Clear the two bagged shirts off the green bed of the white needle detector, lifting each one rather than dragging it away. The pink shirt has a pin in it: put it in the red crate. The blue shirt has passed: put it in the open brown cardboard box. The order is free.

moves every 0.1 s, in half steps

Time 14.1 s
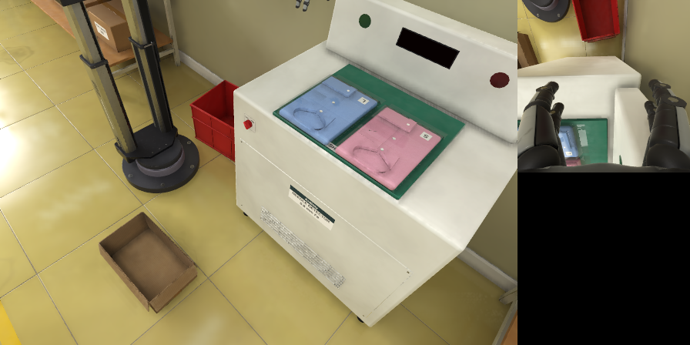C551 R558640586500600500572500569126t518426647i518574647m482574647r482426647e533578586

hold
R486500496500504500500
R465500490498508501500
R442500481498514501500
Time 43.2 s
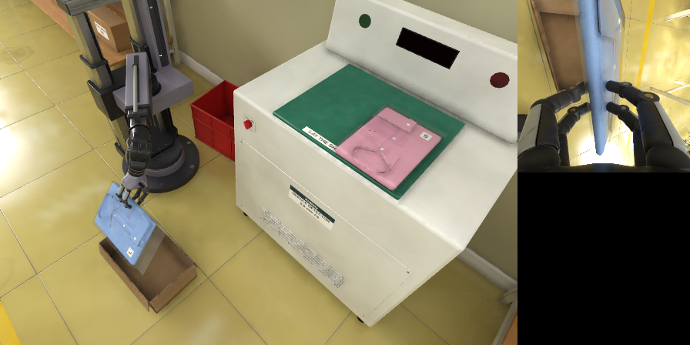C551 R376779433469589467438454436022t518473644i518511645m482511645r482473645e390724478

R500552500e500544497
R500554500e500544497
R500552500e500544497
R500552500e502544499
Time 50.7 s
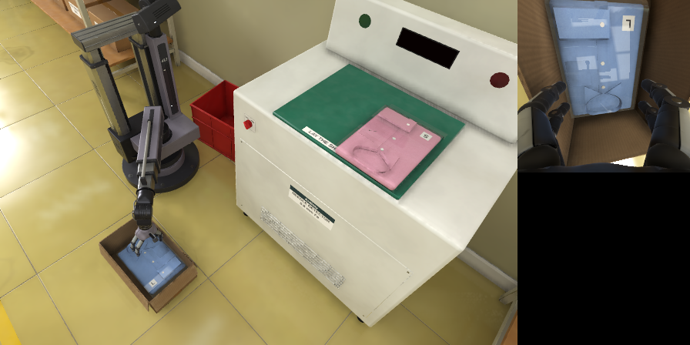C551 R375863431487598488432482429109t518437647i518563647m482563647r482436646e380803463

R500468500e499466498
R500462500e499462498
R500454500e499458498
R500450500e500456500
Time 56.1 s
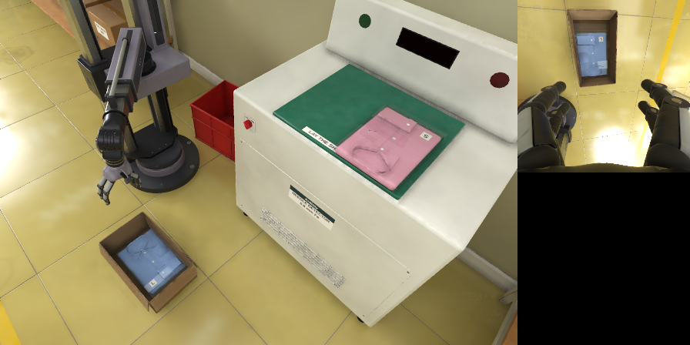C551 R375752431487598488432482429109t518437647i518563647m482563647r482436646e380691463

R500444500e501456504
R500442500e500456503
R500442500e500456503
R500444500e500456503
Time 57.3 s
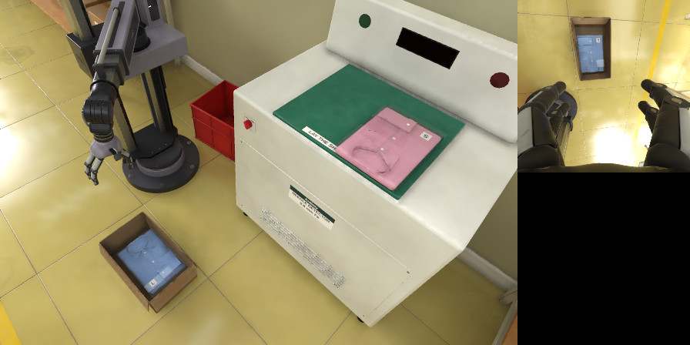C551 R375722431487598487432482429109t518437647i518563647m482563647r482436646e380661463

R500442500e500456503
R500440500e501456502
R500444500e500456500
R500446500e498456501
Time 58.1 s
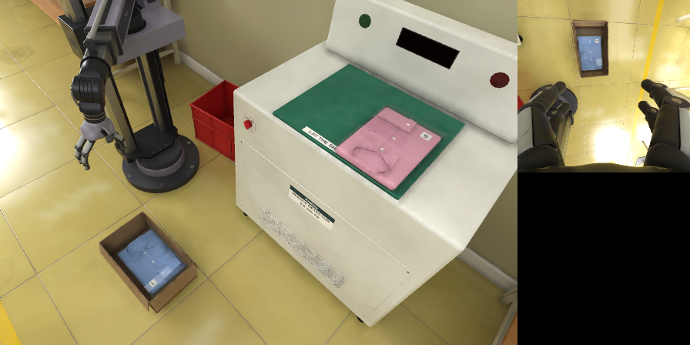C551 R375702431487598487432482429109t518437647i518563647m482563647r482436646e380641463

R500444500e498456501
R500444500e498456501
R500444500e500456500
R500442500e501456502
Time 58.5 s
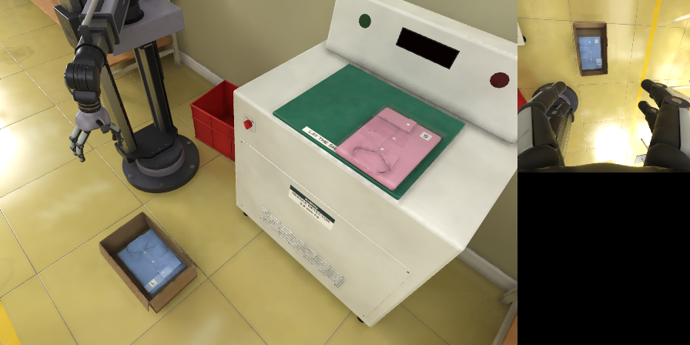C551 R375692431487598487432482429109t518437647i518563647m482563647r482436646e380631463

R500444500e501456502
R500442500e500456503
R500444500e498456501
R500448500e498456501
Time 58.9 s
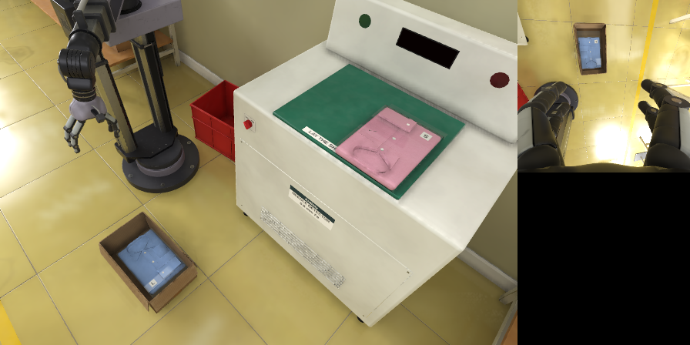C551 R375682431487598487432482429109t518437647i518563647m482563647r482436646e380621463

R500456500e496456498
R500466500e497466500
R500476500e500476500
R500488500e498488501
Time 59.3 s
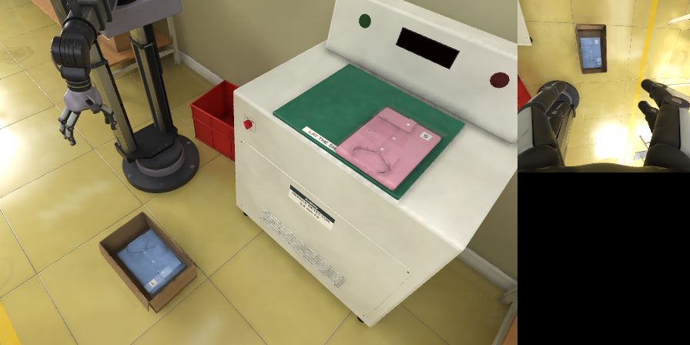C551 R375674431487598488432483429109t518437647i518563647m482563647r482436646e380614463

R500494500
hold
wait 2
Rt500495499i500505499m500504499r500496499
Rt500483495i500517495m500517495r500484496
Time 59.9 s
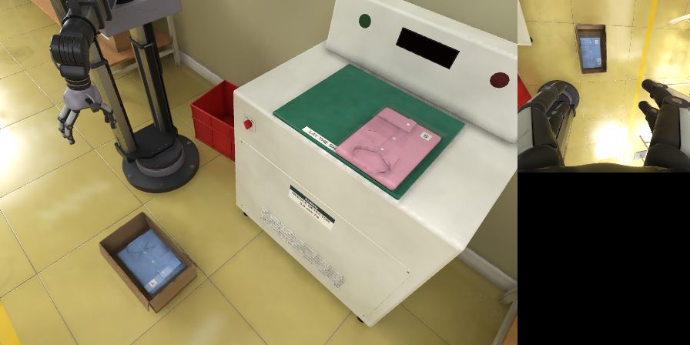C551 R375674431487598488432483429115t518434646i518565647m482565646r482434646e380613463

Rt500470487i500530488m500530488r500471488
Rt500471485i500533484m500533484r500468484
Rt500479486i500523486m500523486r500476486
hold
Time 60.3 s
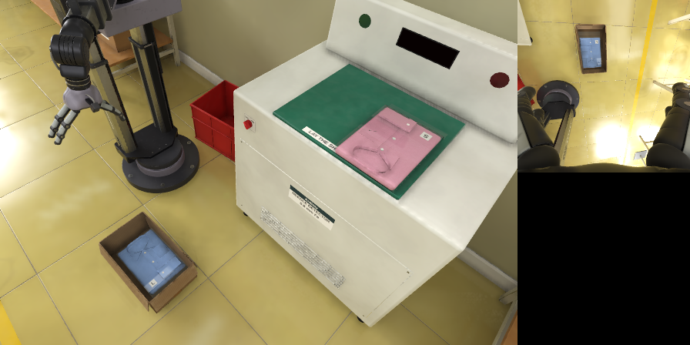C551 R375674431487598488432483429126t518401629i518600631m482600631r482400630e380613463

Rt500496496
Rr500499499
R500500500500498500500i500501499
R507500496500494500500
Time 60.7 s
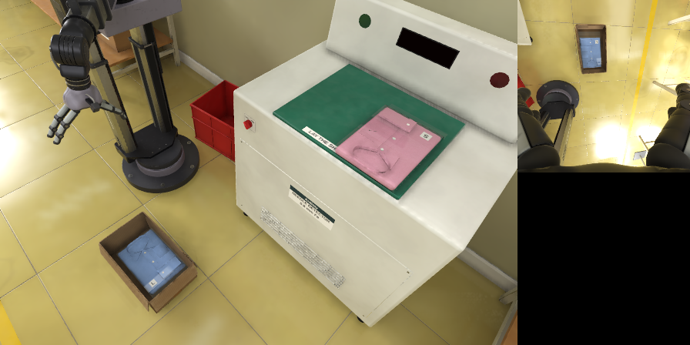C551 R375674431487598488432483428126t518399627i518601630m482601630r482398629e380613463

R515500493498486501500
R525498489497478503500
R532498486497474503500
R543498479497468503500
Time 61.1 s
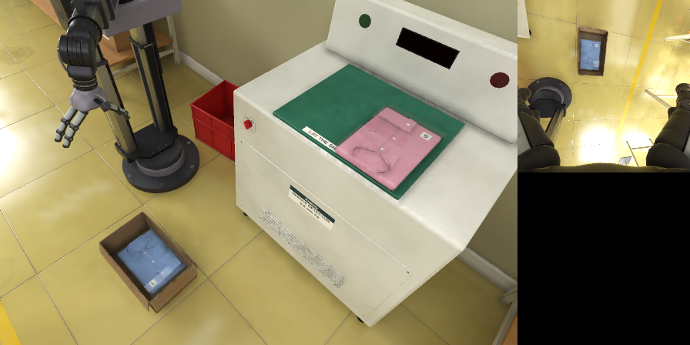C551 R381673428488598484446480418126t518399627i518601630m482601630r482398629e384613462

R550498478494462502500
R557498478494458502500
R563496475494454502500
R569498473493454501500
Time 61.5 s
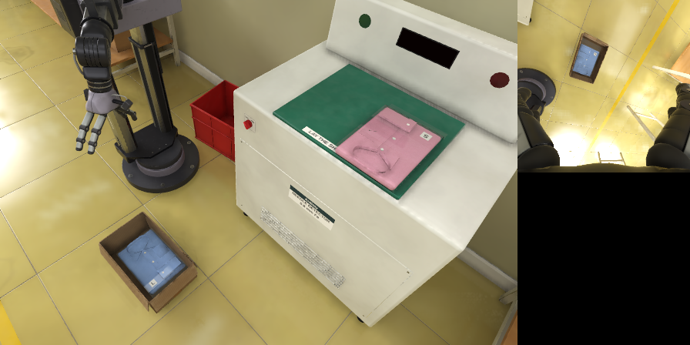C551 R394673422492597477475476406126t518399627i518601630m482601630r482398629e392613461

R570498474494456500500
R574496476494456500500
R577496474494456500500
R581496475493456498500
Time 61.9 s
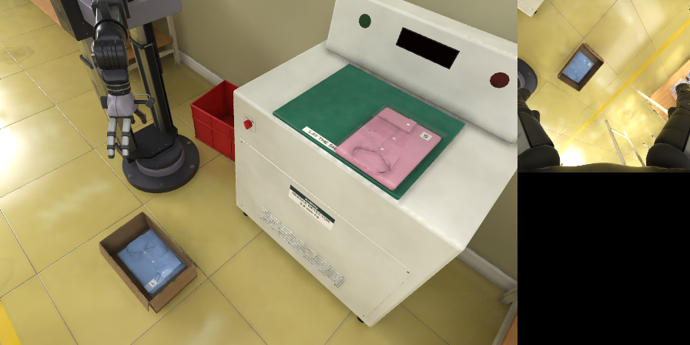C551 R411672417501596472507472404126t518399627i518601630m482601630r482398629e402613459

R583496474493456498500
R589496474493456498500
R591496475495456497500
R597496475493456495500
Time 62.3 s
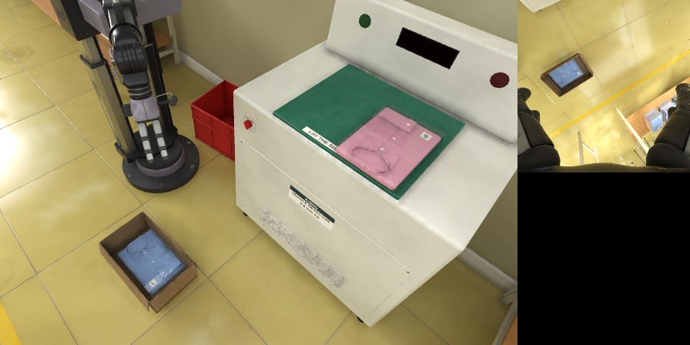C551 R431671411512594469537467413126t518399627i518601630m482601630r482398629e413613454

R600496472493456495500
R603496473493456495500
R605494476496456495500
R611494476496456495500
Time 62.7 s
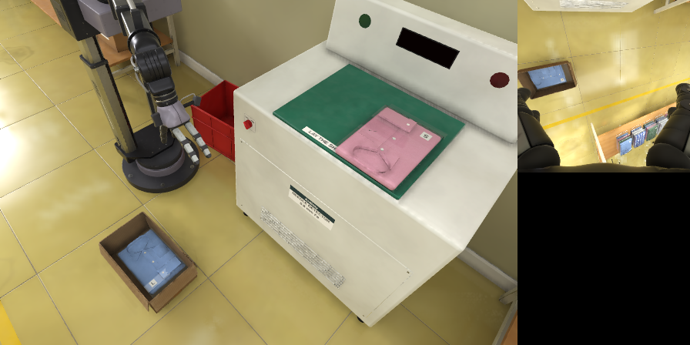C551 R454670406525593472562463431126t518399627i518601630m482601630r482398629e426613447

R612494478495456494500
R614494479495456494500
R619494480496454493500
R623494481498454494500
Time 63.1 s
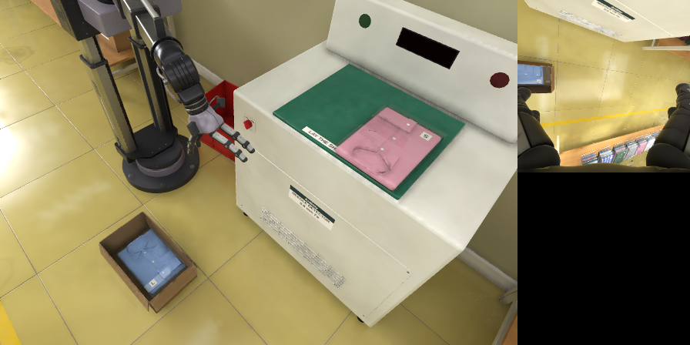C551 R479669402537591479580458457126t518399627i518601630m482601630r482398629e443613438

R625494483498456494500
R627494486499456493500
R627492489499456493500
R627492489499456493500
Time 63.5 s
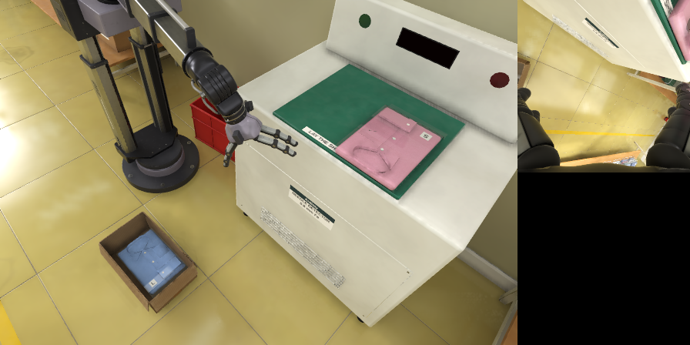C551 R507668400545589492587454485126t518399627i518601630m482601630r482398629e463613427

R627492492499456493500
R631492493501456492500
R631492496502456493500
R631492499502454493500
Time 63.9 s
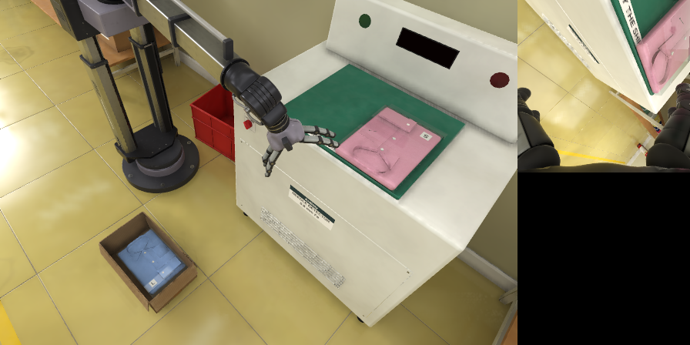C551 R536666400550586508585450514126t518399627i518601630m482601630r482398629e487613416

R625492501502456493500
R615492505502460493500
R602494505500464494500
R587494507502470496500
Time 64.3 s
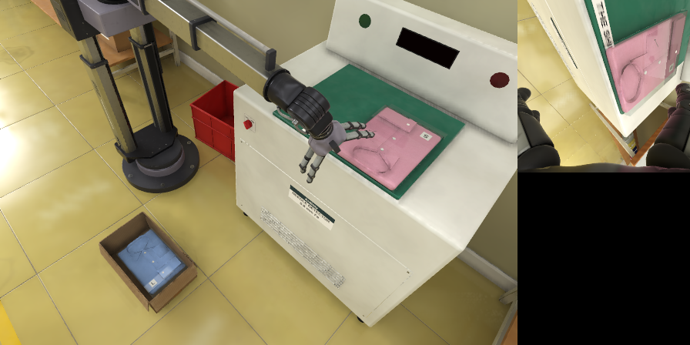C551 R560665401549584523575446538126t518399627i518601630m482601630r482398629e511613407

R568496505503476497500
R552496506503482497500
R538496504500486497500
R520498502500492497500
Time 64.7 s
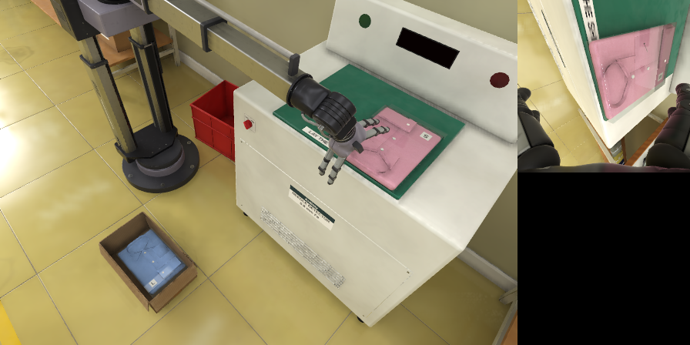C551 R570664403547583531569444546126t518399627i518601630m482601630r482398629e524613402

R506498500
hold
hold
hold
R500508500e500506500
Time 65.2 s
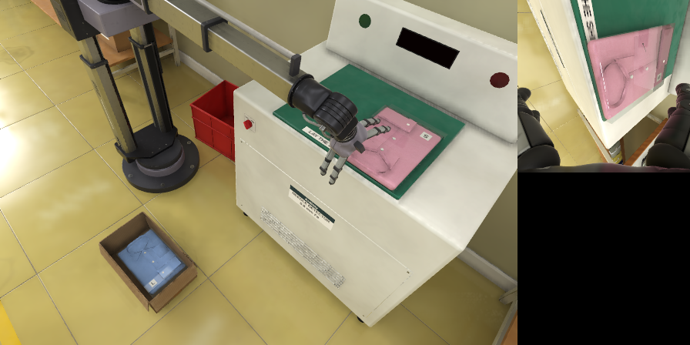C551 R570664403547583531569444546126t518399627i518601630m482601630r482398629e525613402

R500522500e502520499
R500538500e502536499
R500550500e503544500
R500558500e507546502
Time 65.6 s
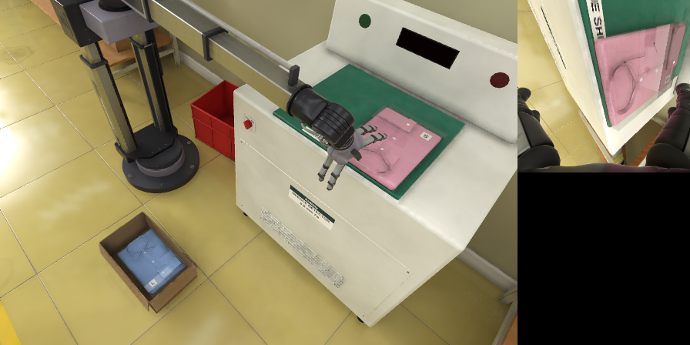C551 R570672403546583531569444546126t518399627i518601630m482601630r482398629e525620402

R500558500e507544502
R500556500e503544500
R500554500e503544500
R500548500e500544497
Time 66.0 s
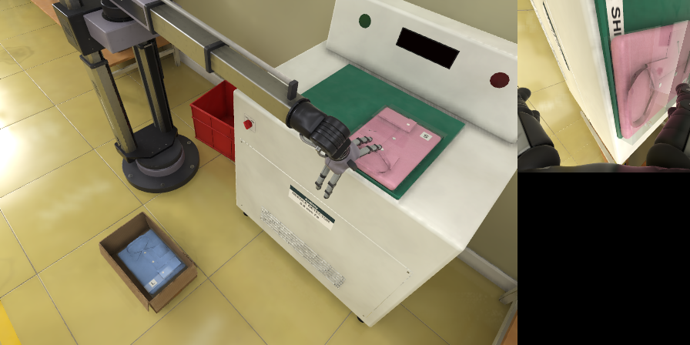C551 R570683403545584530569445547126t518399627i518601630m482601630r482398629e525630403

R500536500e496540495
hold
hold
hold
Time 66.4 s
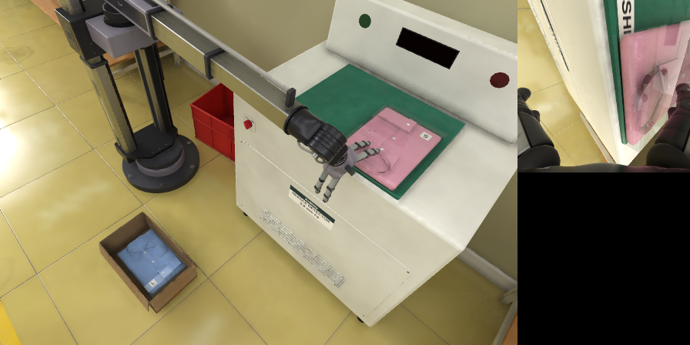C551 R570686403547583531569444546126t518399627i518601630m482601630r482398629e525635402

hold
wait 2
R500502500
hold
R500504500
